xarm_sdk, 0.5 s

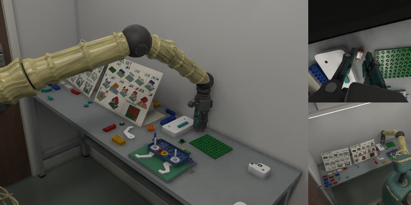R 826 -714 44, -1 0 -100, -75 -66 1, 30. Base. Camera -466 -1082 781, 81 40 -43, 45 -89 3
arm.set_servo_cartesian([826.5, -714.5, 43.9, 179.6, 0.0, -48.3])
arm.set_gripper_position(228)
base.move(0.0, 0.0, 0.0)

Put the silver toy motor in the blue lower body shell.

arm.set_servo_cartesian([826.5, -714.2, 31.2, 179.6, 0.0, -48.4])
